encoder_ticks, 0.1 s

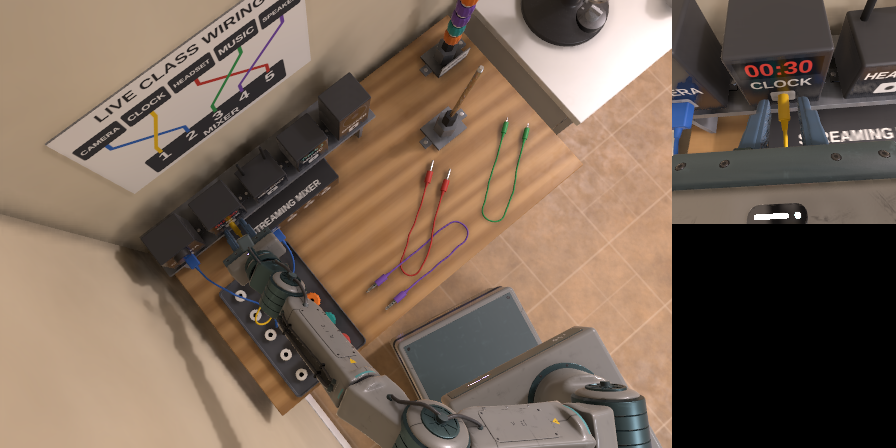R joints -66 60 -41 80 8 4 -144, 681 449 130, 78 17 -61, 22 -98 0, 28. Torso joints 484. Camera 456 333 1206, 13 -7 -99, -45 -89 0
1293,2730,1584,2961,2143,2092,414,28,484

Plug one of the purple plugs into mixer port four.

1265,2686,1576,3026,2128,2068,408,28,485
